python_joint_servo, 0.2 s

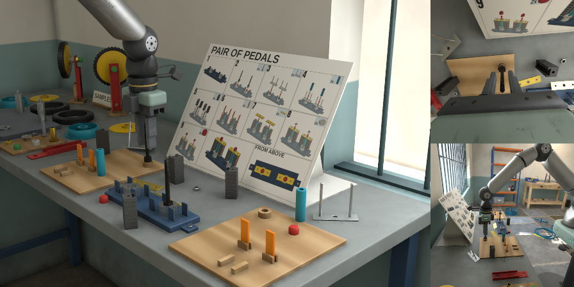R joints 11 44 12 91 -12 45 6, 612 -26 828, 1 0 -100, 0 -100 0, 26. Torso joints 483. Camera -54 -1015 1196, 63 71 -30, 75 -67 -1
arm.servo_j([0.186, 0.776, 0.203, 1.596, -0.206, 0.784, 0.107])
arm.gripper.move(0.026)
torso.move(0.483)

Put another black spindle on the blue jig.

arm.gripper.move(0.006)
